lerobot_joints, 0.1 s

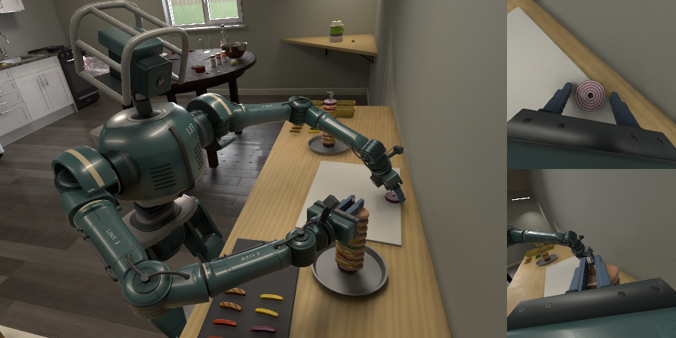R joints 71 13 -80 73 -19 22 -90, 546 169 224, 16 99 -1, 99 -16 0, 14. L joints 78 64 -94 75 -121 62 73, 554 539 37, 32 38 -87, 77 -64 0, 70. Torso joints 378. Base. Camera 764 -464 704, -56 67 -50, 80 60 -9
{"right_j1.pos": 71.0, "right_j2.pos": 13.2, "right_j3.pos": -80.5, "right_j4.pos": 73.0, "right_j5.pos": -19.3, "right_j6.pos": 22.3, "right_j7.pos": -90.0, "right_grip.pos": 13, "left_j1.pos": 77.9, "left_j2.pos": 63.7, "left_j3.pos": -94.3, "left_j4.pos": 74.7, "left_j5.pos": -120.9, "left_j6.pos": 61.9, "left_j7.pos": 72.8, "left_grip.pos": 63, "t1.pos": 377.5, "forward.pos": 0.0, "left.pos": 0.0, "turn_left.pos": 0.0}

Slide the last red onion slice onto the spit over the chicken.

{"right_j1.pos": 70.5, "right_j2.pos": 12.9, "right_j3.pos": -81.2, "right_j4.pos": 72.2, "right_j5.pos": -19.5, "right_j6.pos": 22.7, "right_j7.pos": -90.0, "right_grip.pos": 13, "left_j1.pos": 76.7, "left_j2.pos": 62.7, "left_j3.pos": -94.4, "left_j4.pos": 73.0, "left_j5.pos": -121.0, "left_j6.pos": 60.5, "left_j7.pos": 72.9, "left_grip.pos": 60, "t1.pos": 376.9, "forward.pos": -0.1, "left.pos": 0.0, "turn_left.pos": 0.0}
